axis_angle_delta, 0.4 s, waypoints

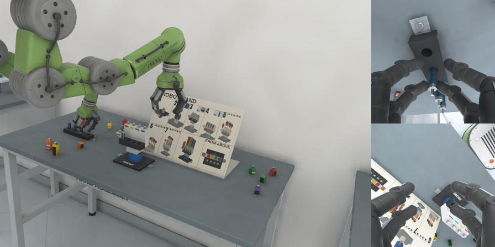R 517 -284 1050, 0 0 -100, -76 65 0, 48, tips 19 -32 146, 18 32 147, -18 32 147, -18 -32 146. L 609 247 810, 8 36 -93, -98 22 0, 26, tips 18 21 147, 18 -21 147, -18 -13 147, -18 13 147. Base. Camera -448 -895 1442, 82 45 -35, 51 -86 9

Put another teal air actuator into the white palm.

right position: 0.0 -0.1 0.0; gripper: 4.7; thumb: -0.1 0.0 0.0; index: 0.0 0.0 0.0; middle: 0.0 0.0 -0.1; ring: 0.0 0.2 -0.1
left position: 0.0 0.0 0.0; rotation: 0.91 0.15 -0.38 0.2; gripper: 2.6; thumb: 0.0 0.0 0.0; index: 0.0 0.0 0.0; middle: 0.0 1.7 -0.6; ring: 0.0 -1.7 -0.6
base: 0.0 0.0 0.0
